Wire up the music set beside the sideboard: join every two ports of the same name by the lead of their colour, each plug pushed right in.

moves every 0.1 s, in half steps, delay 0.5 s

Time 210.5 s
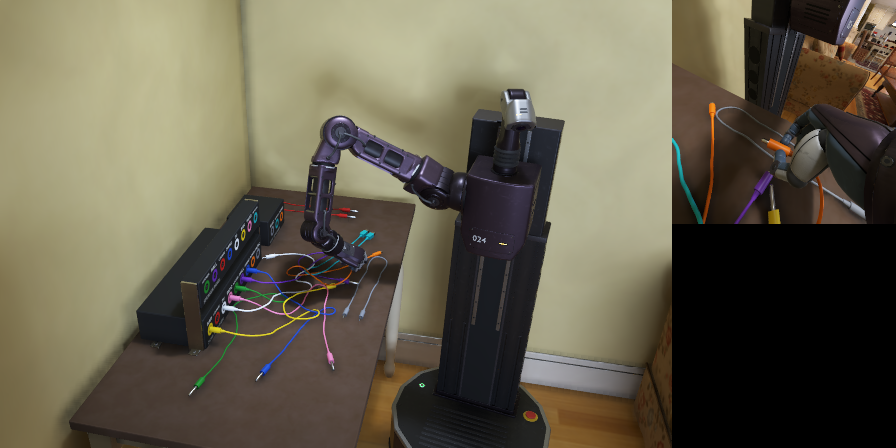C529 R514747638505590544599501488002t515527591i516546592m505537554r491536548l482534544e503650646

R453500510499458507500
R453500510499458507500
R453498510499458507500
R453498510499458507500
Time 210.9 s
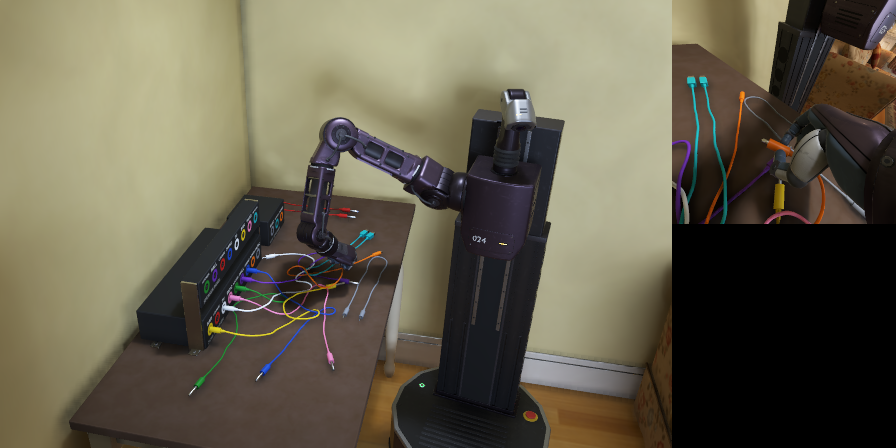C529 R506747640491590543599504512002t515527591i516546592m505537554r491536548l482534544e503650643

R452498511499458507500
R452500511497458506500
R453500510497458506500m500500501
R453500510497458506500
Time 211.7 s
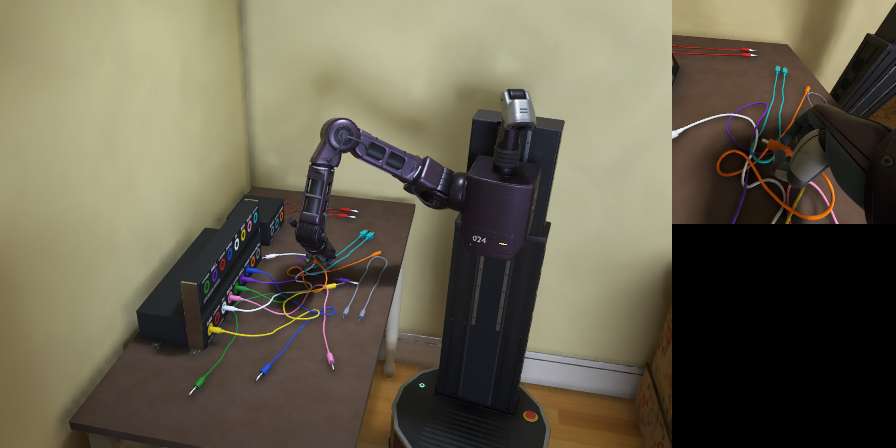C529 R485747643464589527577512563002t515527591i516546592m505537554r491536548l482534544e504649638

R452508511496460504500t501506497i501495497e499502504
R448512512496462504500t501507497i501494497m500501499r500500499
R442516512496464504500t501508496i501493496l500501499
R436522515496474501500t501509496i501492495r500501499
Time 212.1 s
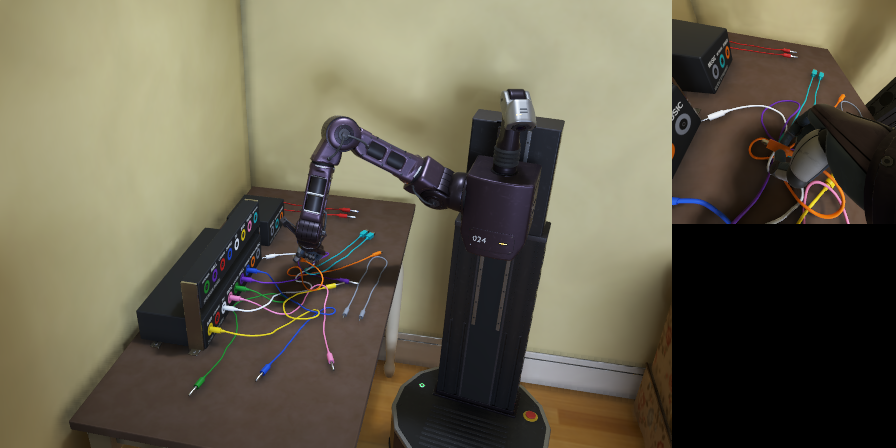C529 R475748645455588514556516582002t515527591i516546592m505537555r491536548l482534544e505648639

R436526515499484501500t502510496i502491495
R442524512
R453520510
R473510507t501509495m500500499
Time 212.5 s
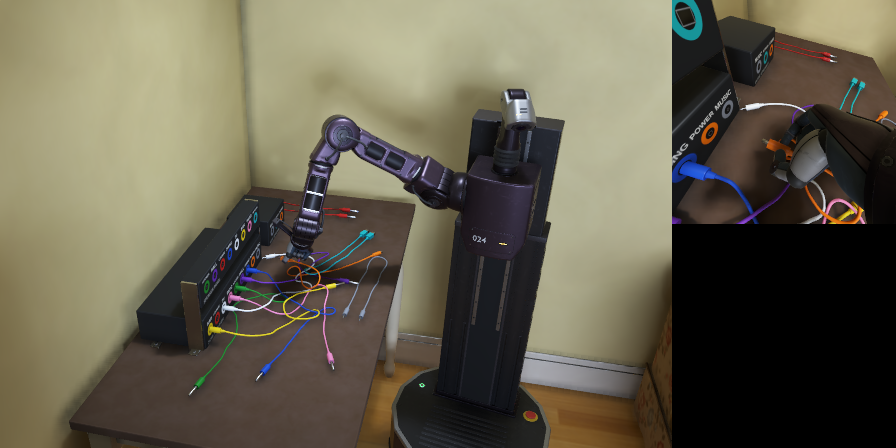C529 R465750647452587498531519593002t515527590i516546592m505538554r491536548l482534544e504648640

Rt500506497i498494496r500500499
Rt501503498i498496497m500500501r500499500
Rm500499502r500499501l500499501
Ri500497498m500499503r500499502l500499502
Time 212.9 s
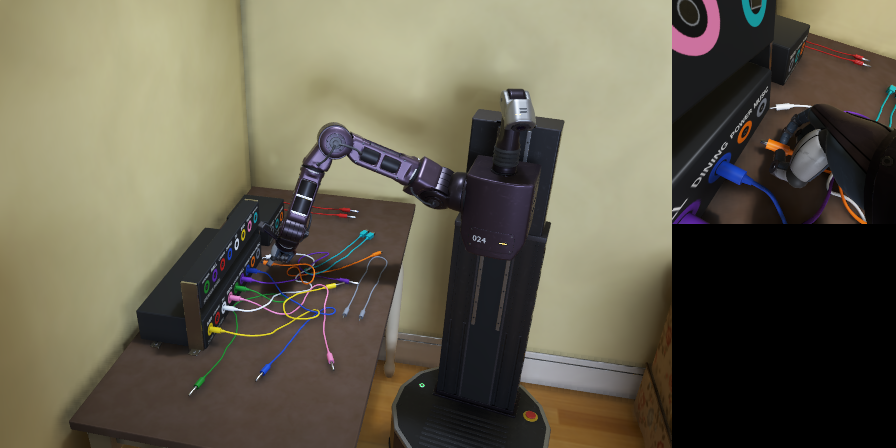C529 R453755649452587492522520595002t516527591i518547592m505538553r491536547l482535543e501655644

Rt500505498i500496498
Rt500506498i500495498m500501500l501500500
Rt500507497i501495497m500501498r500501499
Ri501494497
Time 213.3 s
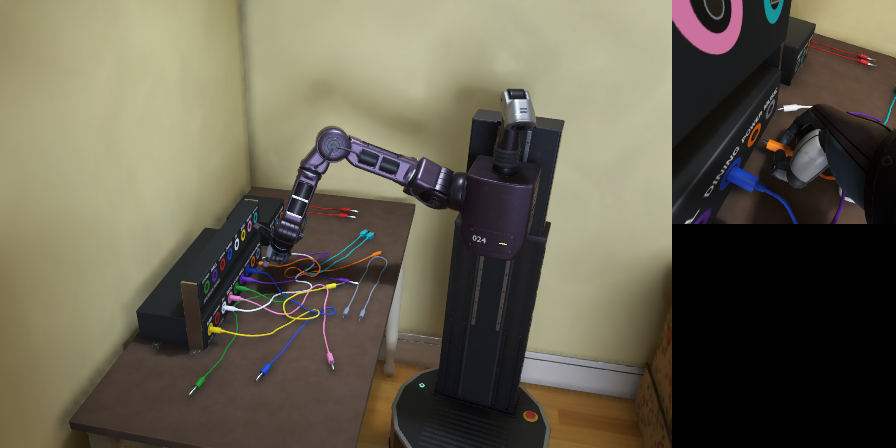C529 R450756650451587492522521595002t516527591i516546592m505538553r491536547l482535543e500657645

Rt501506498r500501498l500501499
Rm500500499
R497498500499502499500
R490494504499504499500t501505498i501495497
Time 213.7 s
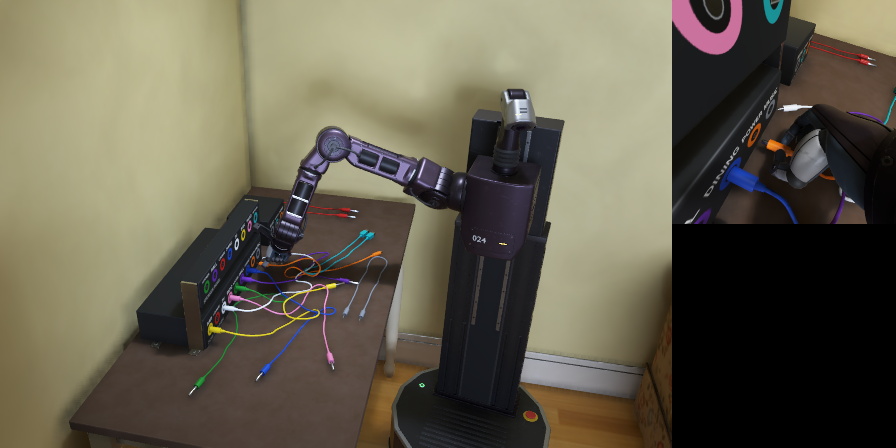C529 R450756650451587492522521595002t515527590i515547592m505537555r491535549l482534544e500657645

R483494506m500500501
R483496506500502500500r500500501l500499501
R487498501503502509500i501495498
R493498501506506523500
R497500500507506527500i501495497
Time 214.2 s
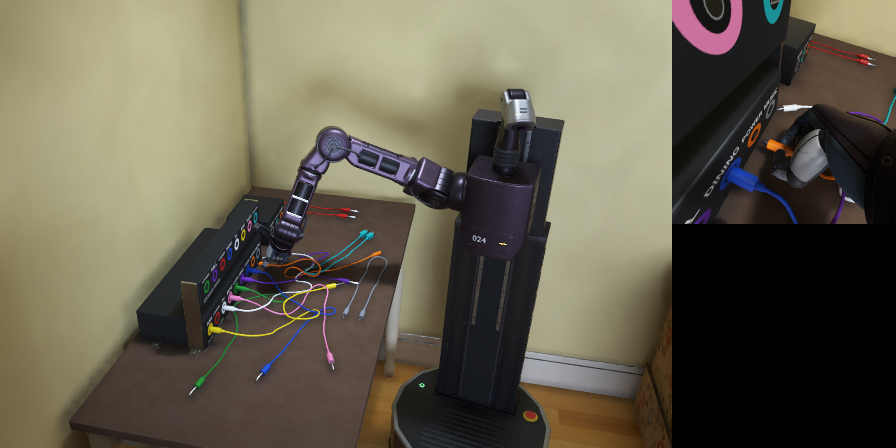C529 R450756650452587492522521595002t515527591i515547592m505538553r491536547l482535543e500657645

Rt501506497i501494496
Rt500507497i501492496r500500499l500500499
Rt501508496i502491495m500500499
Rt501511495i502489494
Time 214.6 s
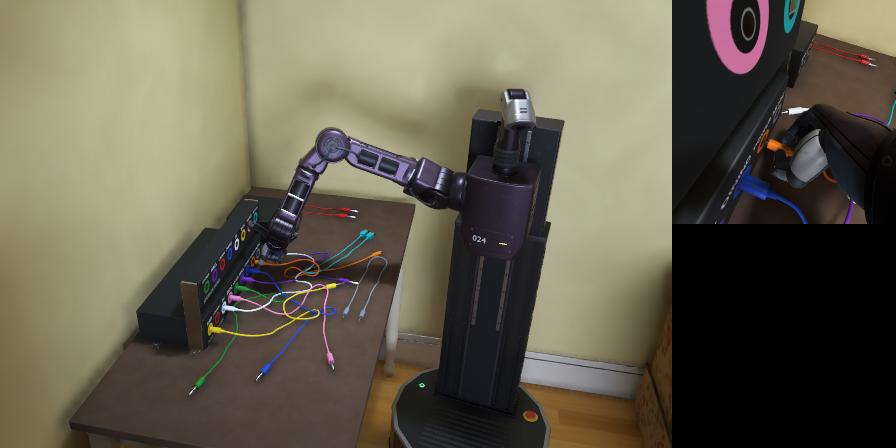C529 R447755651451587493524521595002t515527591i515547592m505538554r492536548l482535544e499659646

Rt502512495i503488493
Ri501488493
Rt502511495
Rt502510496i502489494
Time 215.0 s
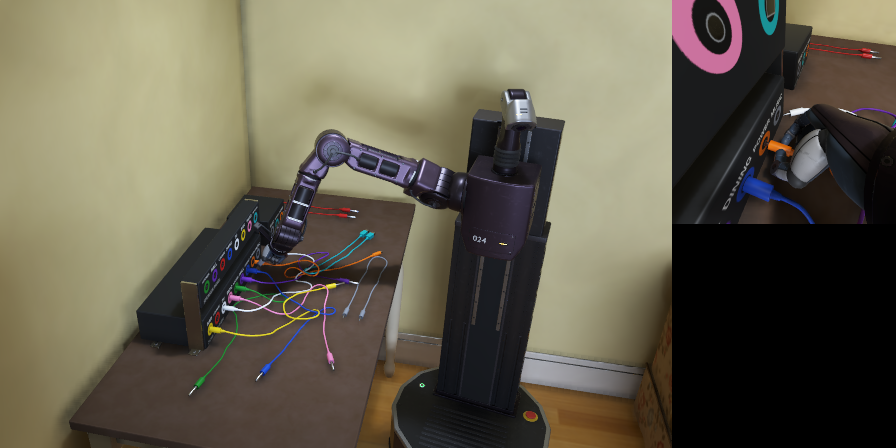C529 R447755651441581497524521595002t515528590i515547592m505538554r492536548l481534544e499659642

Rt502511495i502488493
R499498496501502501500t503519489i503481486m500500501r500500501l501500501
R497496494501506501500t505526481i505475477
R496496496500508500500t505527480r499500500
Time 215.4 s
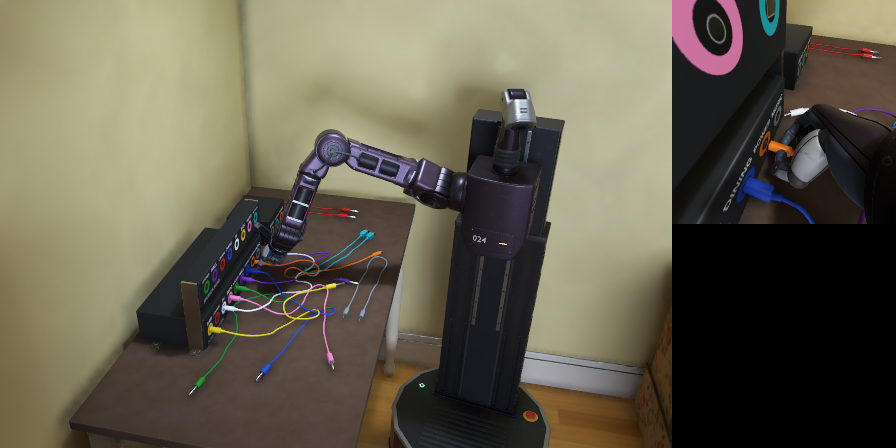C529 R446755652441581497524521595002t514528590i515547592m505538553r492536547l481534543e499659642

R494496497500508500500r500500499l500501499
R492498500499506501500i507474476m500500499
R489500500500506500500
R486498500500506500500
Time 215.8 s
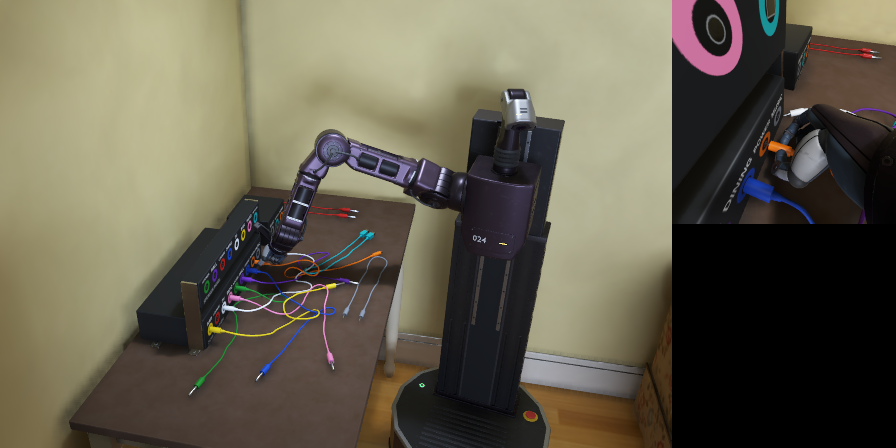C529 R446755652441580498524521595001t514528591i516547593m505538553r492536548l482534543e499659642

R486498500501506501500
R484498501500506503500
R486498503500506500500
R487498501500506500500
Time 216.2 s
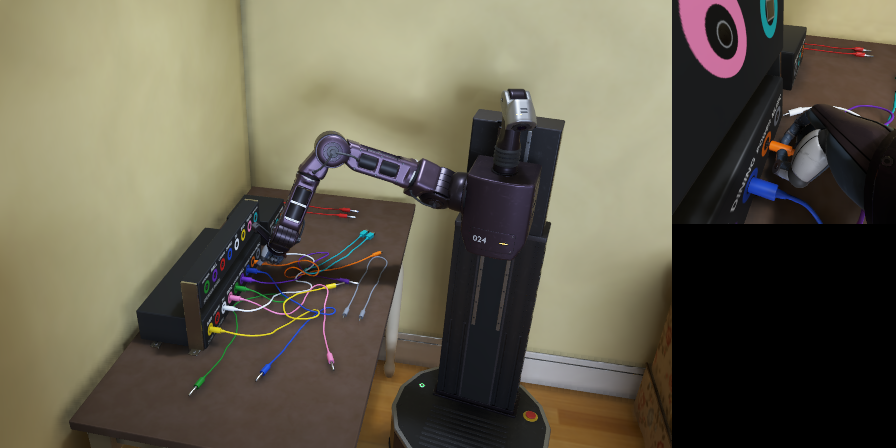C529 R446755651441580501529521593001t513530591i515548593m505538553r492536547l482535543e499660642

R484498501500508500500
R483498500501510501500
R482498498501510501500
R483498500500502503500
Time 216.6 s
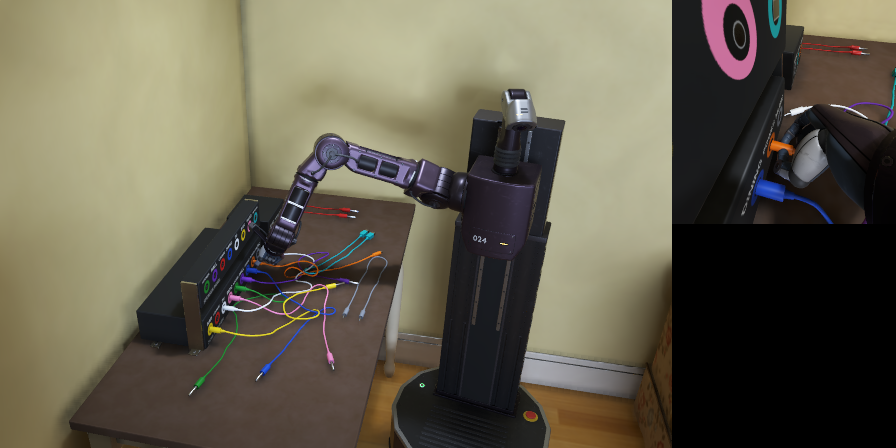C529 R444755651441580503533521592000t512530590i515549593m505538553r492536547l482535543e498662642

R486498503499492501500
R486498506500486500500
R487500504501484501500
R491500503
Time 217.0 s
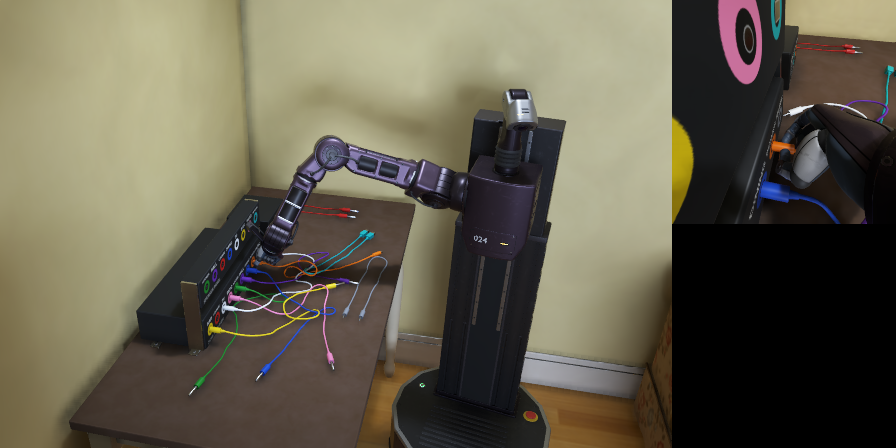C529 R444754651441581507539521590000t510532589i515550593m505538553r492536547l482535543e498663643

R493500501501498501500e500500492
R494500500500502500500
hold
hold
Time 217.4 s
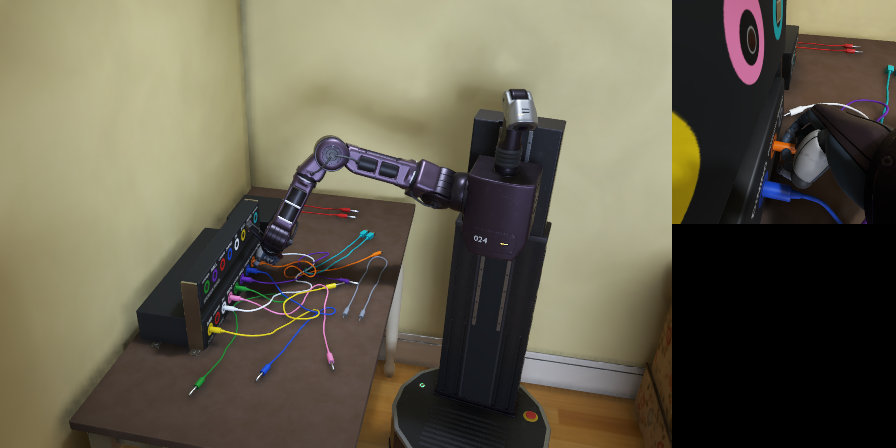C529 R443754651441581505537521591000t509532589i515550593m505538553r492536547l482535543e498663643

hold
hold
R500500500t508521486i507473478m500500501
R504500499t506510494i503485489m500499504r500500502l501498502
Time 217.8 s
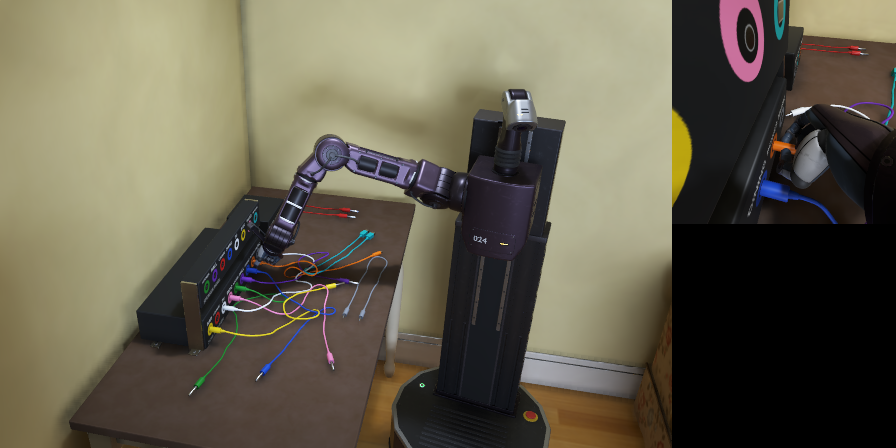C529 R444754651441580504534520592000t510532589i515550593m505538553r492536547l482535543e498662642

R507500499t504495500i500501496m500499507r500497505l500499504
Rt503490502i499508498m500501506r500499504l500499504
Rt502489502i498510499m500500505r500499503l500499504
R504494499m500499503r500500502
R510478496t500497500i499503500m500499502r500500503l500500503
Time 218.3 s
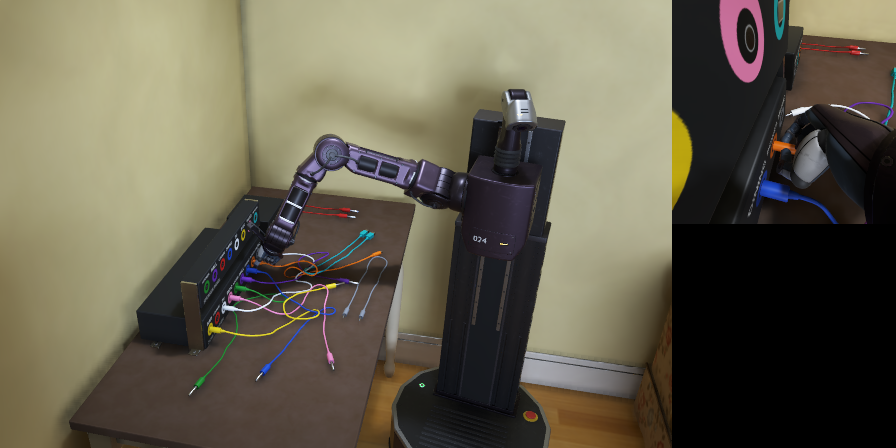C529 R444754651441580504534521592000t510532589i515550593m505538553r492536547l482535543e498662642

R520460494501500499500i500500501r500500502l500500504
R547450490506498494500i500499500r500500502l500500502
R572450485511498486500t500501500i500499500
R593458478517498480500
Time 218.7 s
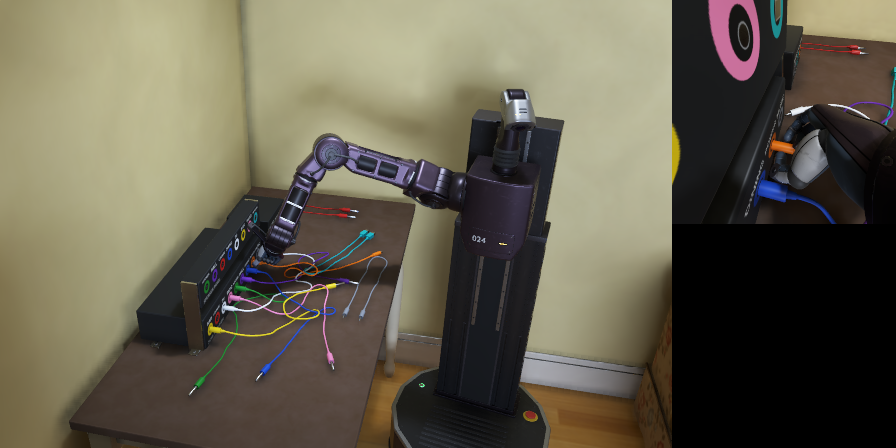C529 R444755651441580504534521592011t514523591i515556591m505537560r492534552l482534547e498661642

R598466476520500477500l500500499
R585476481517500480500
R561484485513500485500
R534492492
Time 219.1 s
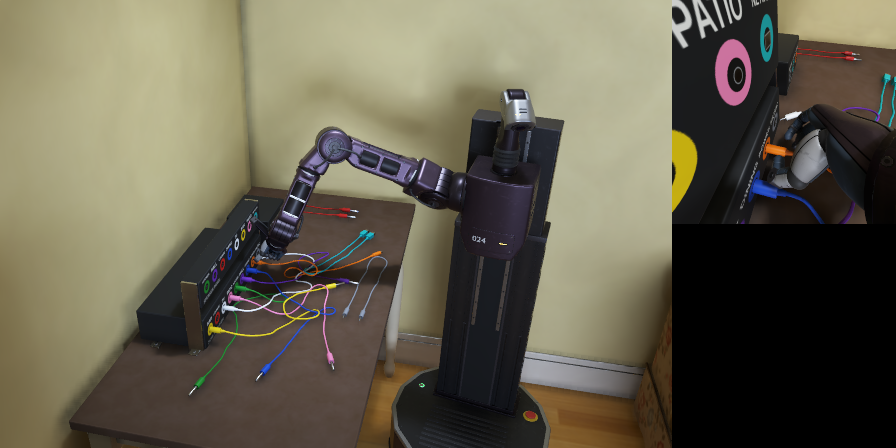C529 R448749650442581504534519592015t514520591i514559592m505536562r492534555l482533551e501655641

Re499502507
hold
hold
hold
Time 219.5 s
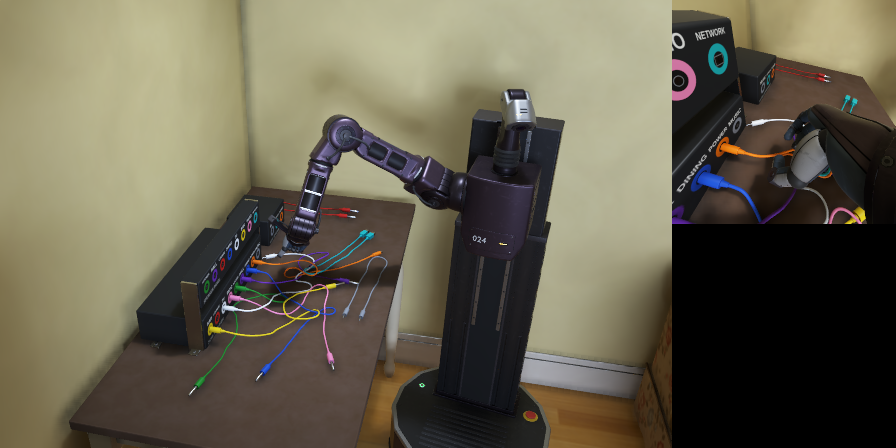C529 R466742647452587514534504594013t514521591i514558591m505536562r492534555l482533550e506646636

R504498501500502500500
R508496511499510501500
R517494531496524501500
R529492555493544504500
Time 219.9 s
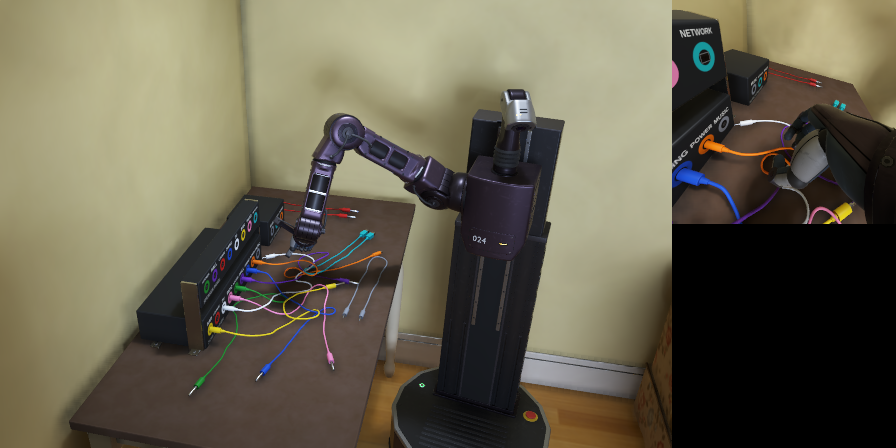C529 R470741646456588516534500594013t514521591i514558591m505536562r492534555l482533550e506645636

R545492574490562507500e507488547
R562494585489578508500e511486557
R580498590487594507500
R597506584486606506500
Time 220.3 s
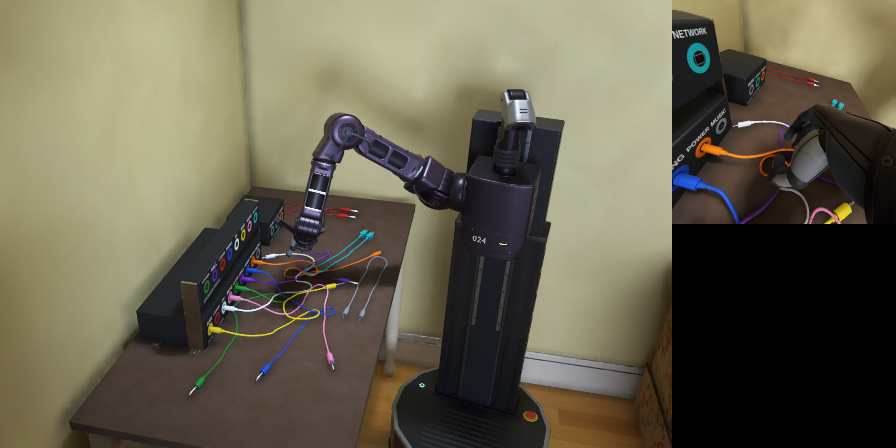C529 R471740647456588517538501592013t514521591i514558591m505536562r492534555l482533550e506645637

R607514571486614503500e518502586
R611520553489616500500e519510591
R613524532489618494500e519516591
R605526512490612490500e519522582
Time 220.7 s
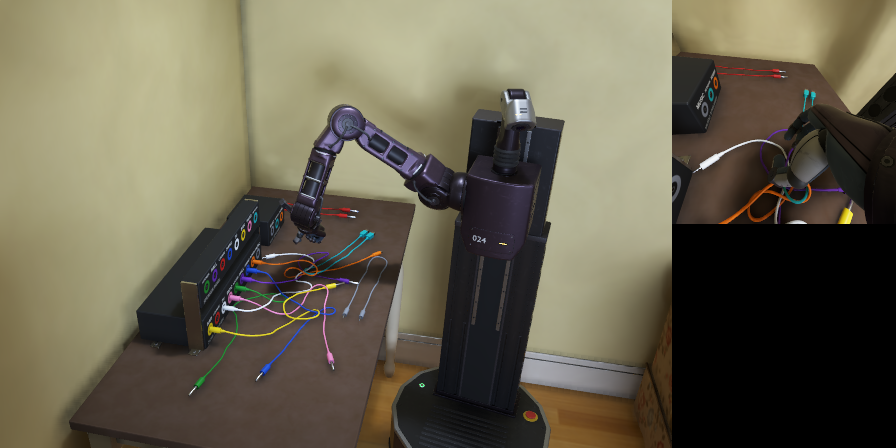C529 R480739662462588529573509567013t514521591i514558591m505536562r492534555l482533550e508642645

R592526496493604487500e517526574
R578524488496592484500e515528564
R561518482496576484500e514526551
R547514482497560486500e511524540
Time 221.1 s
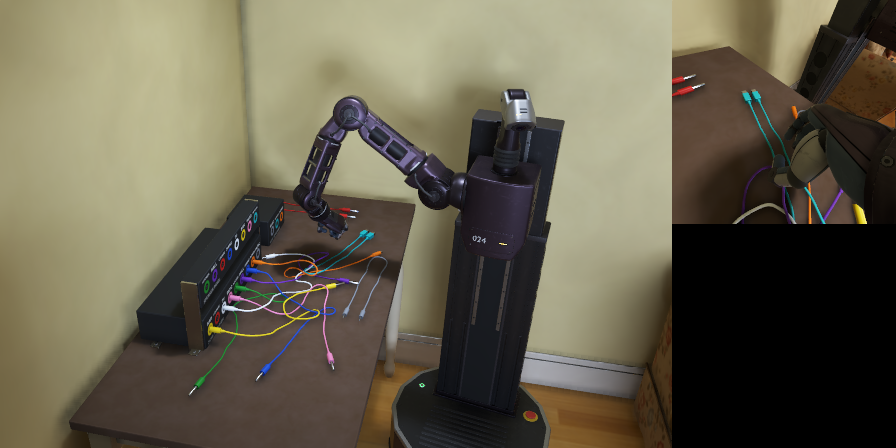C529 R501742675488591540599514497013t514521591i514558591m505536562r492534555l482533550e512642661

R530510485499540490500e507518527
R516504490499522493500
hold
R501500499500502500500
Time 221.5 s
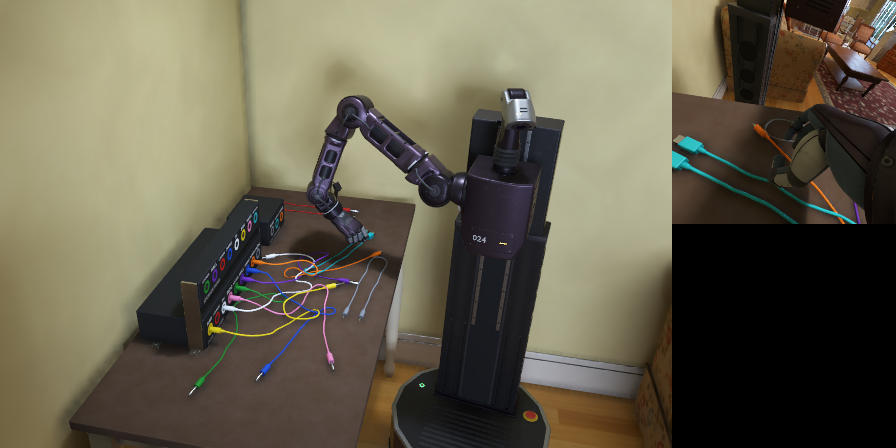C529 R519747675522592533576505435013t514521591i514558591m505536562r492534555l482533550e516646676

hold
hold
hold
hold
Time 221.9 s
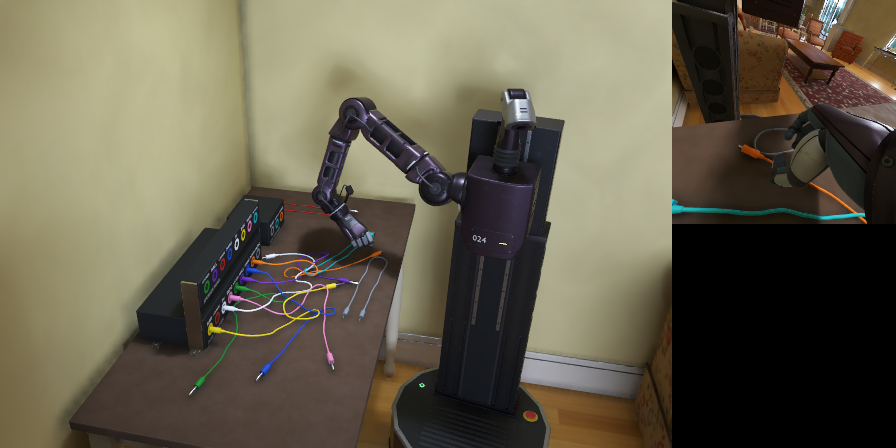C529 R525749672535591524558500418013t514521591i514558591m505536562r492534555l482533550e518649682

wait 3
R514510506
R527522513
R538534519
R539540520
R532544516501498499500
R521542510
R510540504
